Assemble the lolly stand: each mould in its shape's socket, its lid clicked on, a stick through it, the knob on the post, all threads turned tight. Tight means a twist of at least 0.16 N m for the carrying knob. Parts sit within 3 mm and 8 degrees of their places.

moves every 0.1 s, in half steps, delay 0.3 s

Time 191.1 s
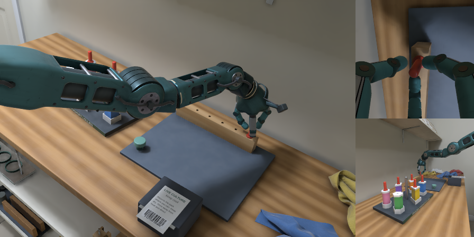C538 R575651447526596511411528463025t500479652i518510652m482510652e490594398

Rt500505500i496498500m504498500
Rt500505500i496498500m504497500
Rt500502499i498499499m502499499
Rt500505497i493496496m508496496
Rt500509494i488493492m512493492
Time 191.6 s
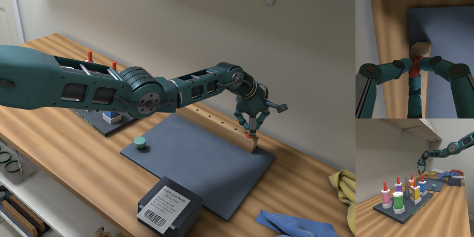C538 R575651447526596511411528463012t500487653i513507653m487507653e490594398

R500496500t500510494i486492491m514492491
R500468500i487492492
R498440501
R493426503t500509496m513493493
R480428509
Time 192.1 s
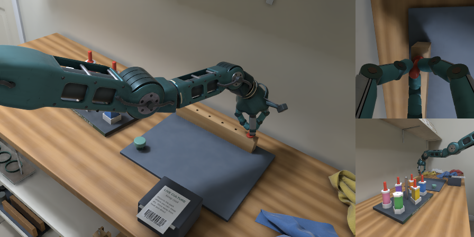C538 R575650447526596510411528463009t500488651i512507652m489507652e490594398

R447442523
R414460538
R391474550500498500500
R380480555
R374486555498498501500
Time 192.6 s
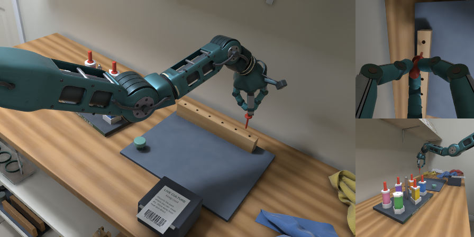C538 R568633450526596511412528463009t500489652i512507652m489507652e487598399

R374486555
R374488555
R374488557
R374486557
R374486557499498503500
